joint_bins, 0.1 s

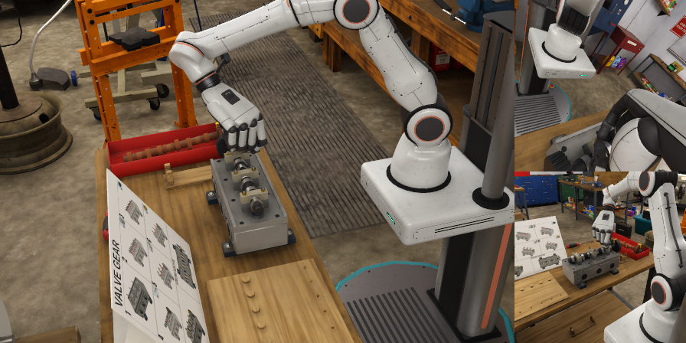R joints 18 26 85 -24 125 168, 518 -92 151, -1 0 -100, -62 79 0, 0, tips 25 54 155, 26 78 157, 10 64 90, -15 61 80, -31 60 73. Torso joints 472. Base. Camera 759 1172 958, -17 -81 -56, -97 24 -5

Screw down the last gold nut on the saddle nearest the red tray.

128 128 128 127 128 126 0 128 126 129 128 130 130 128 128 128 128 128 128 128 128 128 128 128 128 128
